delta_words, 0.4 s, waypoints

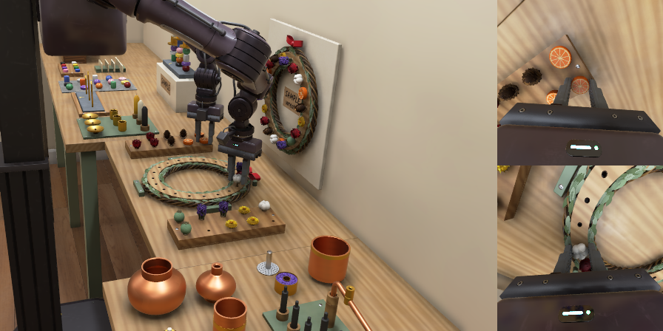R 14 615 1326, 0 100 1, -89 0 45, 29. L -102 624 1634, 0 100 0, 97 0 -24, 31. Base. Camera 664, 3 40 92, 100 -7 0

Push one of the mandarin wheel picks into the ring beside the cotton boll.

R down 16 near 2 tipnear 1 close 29 L right 1 close 31 B500500500
